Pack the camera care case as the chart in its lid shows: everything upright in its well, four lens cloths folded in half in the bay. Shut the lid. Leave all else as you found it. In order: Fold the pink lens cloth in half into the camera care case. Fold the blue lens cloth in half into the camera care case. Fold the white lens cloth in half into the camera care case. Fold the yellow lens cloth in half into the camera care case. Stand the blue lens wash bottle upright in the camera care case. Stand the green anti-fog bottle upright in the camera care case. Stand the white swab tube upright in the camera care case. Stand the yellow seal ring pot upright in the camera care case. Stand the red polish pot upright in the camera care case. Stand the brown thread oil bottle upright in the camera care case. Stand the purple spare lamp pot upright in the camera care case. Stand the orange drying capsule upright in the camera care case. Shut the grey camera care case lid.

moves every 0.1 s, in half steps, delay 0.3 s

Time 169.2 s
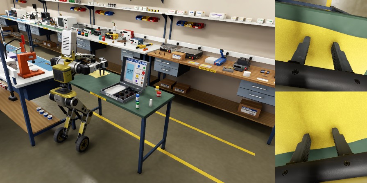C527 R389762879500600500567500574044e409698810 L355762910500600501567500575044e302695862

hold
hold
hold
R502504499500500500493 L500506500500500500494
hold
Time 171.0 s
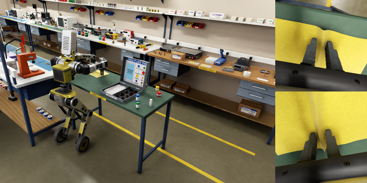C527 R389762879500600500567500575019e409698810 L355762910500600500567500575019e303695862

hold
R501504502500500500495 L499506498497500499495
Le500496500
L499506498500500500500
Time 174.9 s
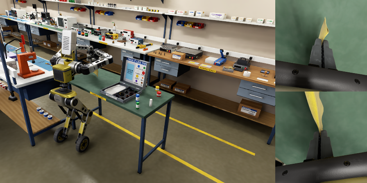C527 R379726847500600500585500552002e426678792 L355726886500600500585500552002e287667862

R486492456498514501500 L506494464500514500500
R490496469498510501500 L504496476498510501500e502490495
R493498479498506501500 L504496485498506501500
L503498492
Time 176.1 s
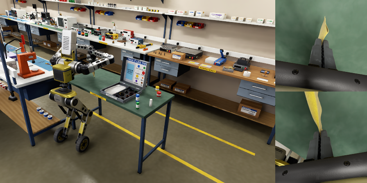C527 R374723828500600499594500535002e431675784 L357723872499600500594501535002e287663860

hold
L500500500502502499500
hold
hold
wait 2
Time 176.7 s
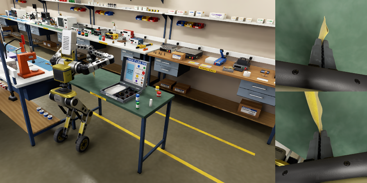C527 R374723828500600500594500535002e431675784 L357723872500600500594500535002e287663860

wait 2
B497500501
B487500504
R499500498502502499500 B474500509
R498498496 B461500514
B450499517
B442499520
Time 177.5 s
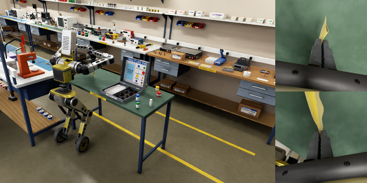C527 R373723827500600499593501536002e430675783 L356723871500600500594500535002e285663858

B439499521
L497500499 B439499521
L498500501 B441499520
B447499519
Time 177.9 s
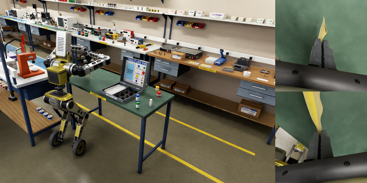C527 R361723811500600500592500540002e420675770 L342723854500600500592500540002e272663838

B456499516
B468499511
B481500506
hold
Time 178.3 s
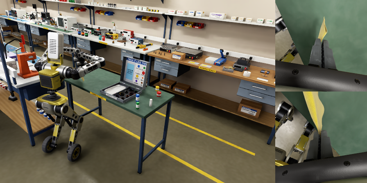C527 R348723792500600500590500545002e408675753 L327723834500600500589500545002e256663812

B500500495
B501500486
L502500499 B500500477
B500500469
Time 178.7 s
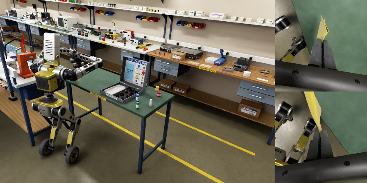C527 R342723782500600501588500547002e405675746 L320722823500600501588500547002e251663802

R502500499 L502500499 B499500461
B499500453
L502500499 B500500446
B500500439
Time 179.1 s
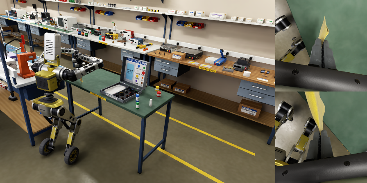C527 R347723779500600500591500542002e407675740 L327723821500600500591500542002e257663805

B500500434
B500500429
L501498497 B500500425
R502500499 B500500422
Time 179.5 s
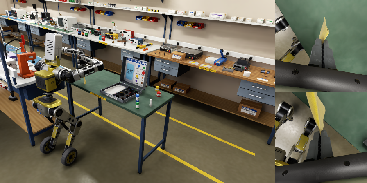C527 R358723769500600500596500526002e411675721 L346723814500600500596500527002e274663809

B500500420
L500500500 B500500419
B500500418
B500500419
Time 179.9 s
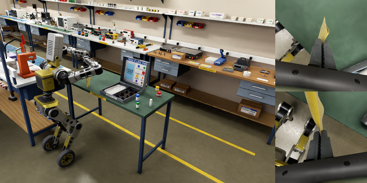C527 R371723753500600500600500504002e411675693 L369723799500600500600500504002e298663811

B500500421
B500500423
B500500426
B500500430
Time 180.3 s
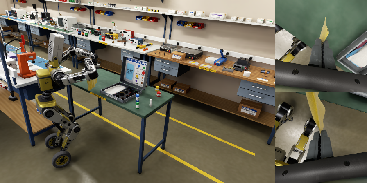C527 R380723732500600500598500479002e404675664 L389723778500600500598500479002e323663806

B500500436
R498500501 B500500442
L501500502 B500500448
B500500455
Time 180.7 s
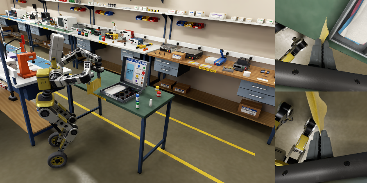C527 R383723712500600500591500458002e392675640 L403723754500600500591500458002e345663797

L499500503 B500500463
B500500472
R501500502 B500500480
B500500489
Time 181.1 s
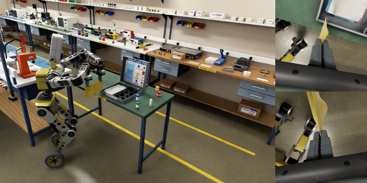C527 R383723699500600500584500445002e380675625 L409723738500600500584500445002e359663787

L501500502 B502500497
B511500506
B524500515
B538500522
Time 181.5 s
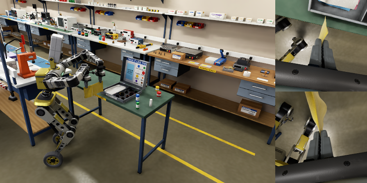C527 R382723691500600500579500439002e375675620 L411723728500600500579500439002e364663783

L503502503 B550501528
R501500502 B557502533
B560502535
B560502535
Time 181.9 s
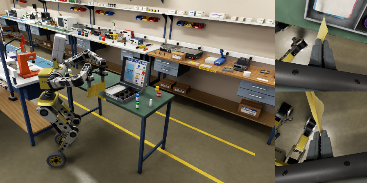C527 R392723696501600500581500442002e387675624 L419723734501600500581500442002e370663787

R500500500500498500500 B556502532
B548501528
R499500498500500500500 B537501522
B524501515
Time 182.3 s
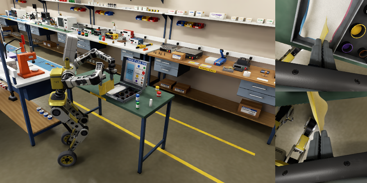C527 R418723711500600500587500450002e421675639 L441723751500600500587500450002e386663798

B510500506
hold
R497498497
hold
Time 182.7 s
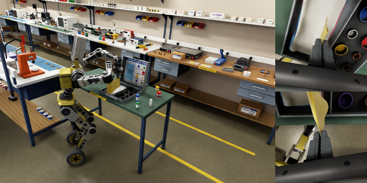C527 R435723722500600500590500457002e442675650 L455723764500600500590500457002e397663807

hold
hold
hold
L500500500
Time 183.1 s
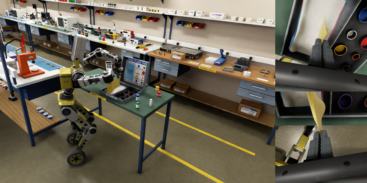C527 R434723722500600500590500457002e442675650 L454723764500600500590500457002e397663807

hold
hold
hold
hold
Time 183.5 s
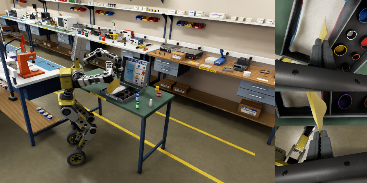C527 R434723722500600500590500457002e442675650 L454723764500600500590500457002e397663807

hold
R505500502499502498500 L509500500499502498500
R512500503499504498500 L518500501
R522500505498506496500 L531502501498506496500
R529500506497510493500 L544502500497510493500
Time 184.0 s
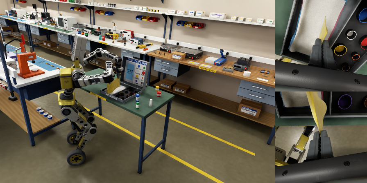C527 R434723722500600500590500457002e443675650 L454723764500600500590500457002e397663807

R537500509494512492500 L555502499496512491500
R543500511494514492500 L562500501496514491500
R544502511495514489500 L564502500493514490500
R543502511495514489500 L562502501492514488500
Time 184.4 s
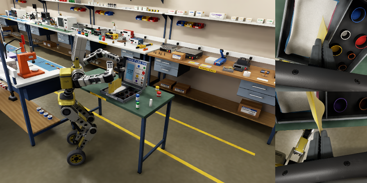C527 R438723723502600499589498454002e443674652 L460723764502600499588498453002e399665805

R538500511493512490500 L557502500492512488500
R533500509493510490500 L550502499493510490500
R525502506493508490500 L537502499494508492500
R518504505494506492500 L524502500496506491500
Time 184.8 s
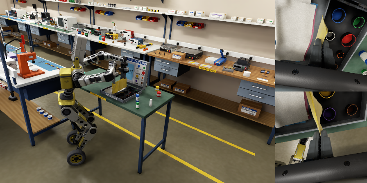C527 R448723725510599493582488444002e444674657 L474723764510599493582488444002e404671799

R506508504494504492500 L510506502496502491500e495498513
R497514503495500494500 L499514503494500492500e491498528
R494520505495500494500 L494520505495500494500e489502534
R491526509496500495500 L491526509495500494500e488504536
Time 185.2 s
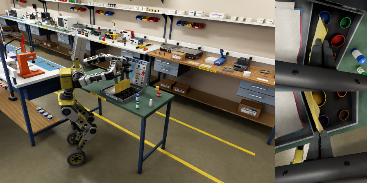C527 R454723727515598488578481440002e444673662 L482723764515598488578481440002e407675796

R487526510496500495500 L487528510496500495500
R484524509496500495500 L485524511496500495500
R480524514498500495500e500498524 L481522515496500495500
R476522520498500495500 L474522520496500495500
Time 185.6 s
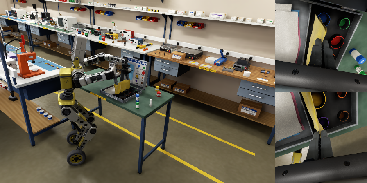C527 R453728728520597484576474440002e444673665 L482728765521597484576474440002e404675802

R471520524496500495500 L471522522496500495500
R471522522497500497500 L471522522497500497500
R472522521497500497500 L472520521497500497500
R472520521496500495500 L473520523496500495500
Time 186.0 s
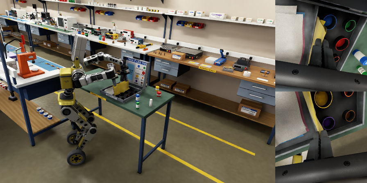C527 R449733731524595481575470441002e444674670 L478733768524595481575469441002e400676811

R471520522498500495500 L471520524496500495500
R471520522498500495500 L471520522498500495500
R472520521496500495500 L472520521498500495500
R472518521496500495500 L475520522496500495500
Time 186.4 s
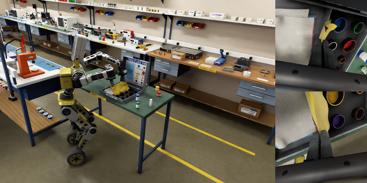C527 R442738736527594478574465442002e444675679 L471737773527594479574465442002e394677820

R474518520496500495500 L474520520496500495500
R476520520495500494500 L475518518496500495500
R476522520495500494500 L476518520495500494500e470504525
R476520520495500494500 L476522520495502494500e468508526
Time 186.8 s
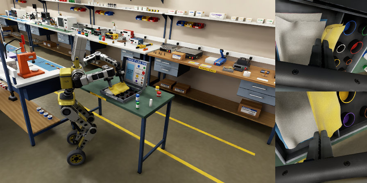C527 R436742741530592476572461443002e443677687 L465742778531592476573461443002e387680828

R475520518495500494500 L476522520495502494500
R477522517498500495500 L476522520496500495500
R479520516498500495500 L479518516496500495500
R482516515496500495500 L482516513496500495500
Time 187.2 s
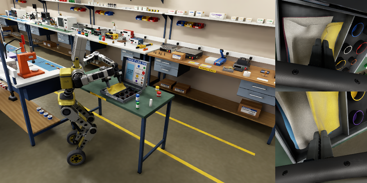C527 R431746745535590472570456445002e440679697 L460746782535590473570456444002e381681834

R487512510 L487512510
R492508506499500498500 L493508508499500498500
R496504502499500498500 L497504503499500498500
R498500501
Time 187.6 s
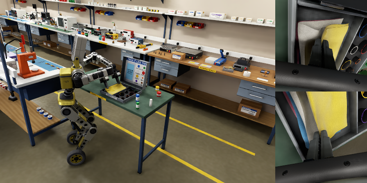C527 R426750749538587470568451446002e437681704 L455750786538587470568451446002e374685838

hold
hold
R500500500
hold
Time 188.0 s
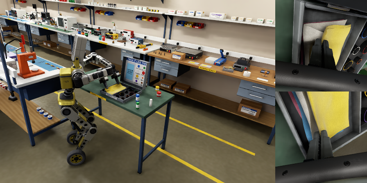C527 R425752750539587469568450446002e436682706 L454752787539587469568450446002e373686839

R500500500500500500510 L500500500500500500510
R499500498500500500507 L501500502500500500507
R498500496500500500507e498494501 L503500503500500500508
R496500495e499492498 L504500505
R495496498 L500496504500500500513
R491488504 L493488508
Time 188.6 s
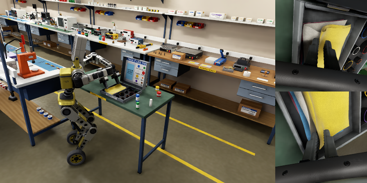C527 R425751750539587469568450446011e436682706 L454751787539587469568450446008e373686839

R485476511500500500503 L487476510
R481466515 L482466515
R484460514e485472511 L482460513500500500503
R489460509e483456506 L487460510
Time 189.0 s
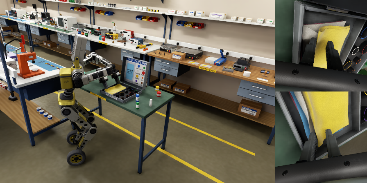C527 R424751749539587469568450446019e436681706 L454751787539587469568450446022e372685840

R494462501502498504506e490460493 L491462504501498502504
R499464492505494506500e504472476 L493464499505494506500
R504464485507492510504e517478459 L492464493508492512504
R508464479508488514500 L492462488511490515500
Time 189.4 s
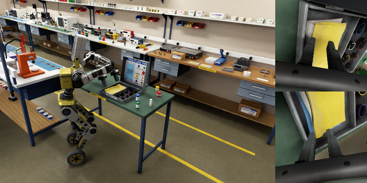C527 R421742752539587469568450446022e432674708 L451742790539587469568450446025e367683842

R509462472512486517505 L490462487512486517506
R510462469514484520500 L486462484514482520500e527454472
R509462467513482523506 L483462481513482523505e531452466
R511464466513482525500 L483464481513482525500
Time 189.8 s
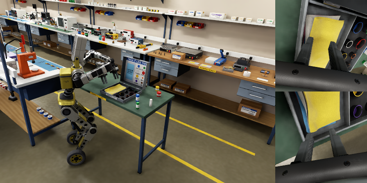C527 R421735750536590474573456448032e435669700 L449735790536590475573456448033e369677840

R512468468512482526504 L485468482513482525504
R510470469511482524500 L485470481511482524500
R509474472508484523503 L485474482508484523503
R509478476506486519500 L487476486507486521500
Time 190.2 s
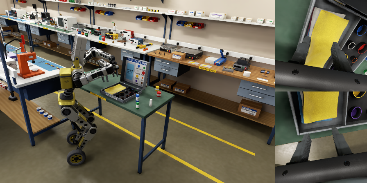C527 R423727743523596488585474454043e441669682 L446727786523596487585474454044e375668833

R508484483505490515500 L491484489507490515500
R504490489502494510500 L492490493504494509500
R501494493501496506500 L496494495502496505500
hold
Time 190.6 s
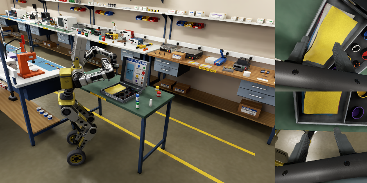C527 R425720736505600498594494466050e444672669 L442720782505600498594494466051e381662825

hold
hold
hold
hold
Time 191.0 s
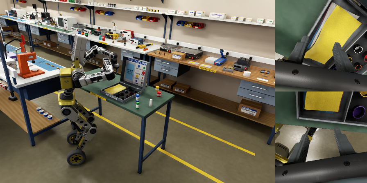C527 R426718734500600500595500469050e444674665 L441718781500600500595500469051e383661823

R508500499502502499500 L492498506500502500500
R517502494503506497503 L483496512500506500500
R530506489505510496500 L471490522500510500500
R543508483506512495500 L459486530500516500500
R554510480508516494500 L445484538500520500500e446498536
